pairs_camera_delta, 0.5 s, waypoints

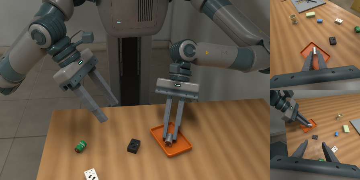R -77 54 742, 54 77 33, -34 56 -76, 64. L 107 137 810, -17 99 -3, -96 -16 22, 19. Camera 615, 0 -80 -59

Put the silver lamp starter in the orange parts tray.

R: position x=+0 y=+0 z=+0 | L: position x=+0 y=+0 z=+0 rotation rx=+0.4 ry=-0.3 rz=+0.0 grip=+16
